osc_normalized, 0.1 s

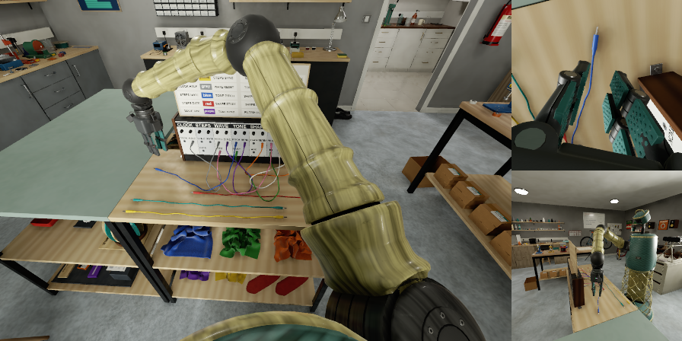R 936 -169 127, 0 -1 -100, 37 -93 1, 28. Base. Head -37 40. Camera 118 -51 623, 61 -46 -65, -60 -80 0

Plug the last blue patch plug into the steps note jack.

[0.014, 0.022, -0.122, -0.001, 0.010, 0.060, 0.50, 0.000, 0.000, 0.000, 0.000, 0.000]
